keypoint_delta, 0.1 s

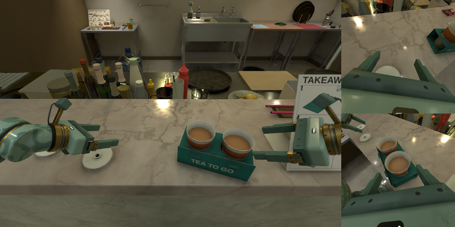R 245 328 277, -65 61 46, 57 -1 82, 93. L -210 379 348, 52 60 61, 77 -3 -63, 94. Base. Head 0 40. Camera 469, 0 64 77, 100 0 0

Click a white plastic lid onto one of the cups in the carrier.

R500500500500500501500500501 L455502493487503528469502502 B500500500
